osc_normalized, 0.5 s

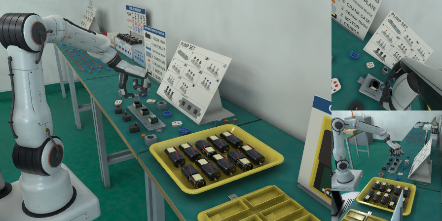R 567 196 74, 3 -7 -100, 94 -34 5, 8, tips 25 46 154, 25 85 156, 9 64 90, -14 60 80, -31 59 73. Base. Camera -145 -846 585, 59 69 -42, 76 -65 -2

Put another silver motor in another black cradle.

[0.112, 0.107, -0.075, -0.011, 0.000, 0.128, 1.00, 0.000, 0.000, 0.000, 0.000, 0.000, 0.000, 0.000, 0.000, 0.000, 0.000, 0.000, 0.000, 0.000, 0.000, 0.000, 0.000, 0.000, 0.000]
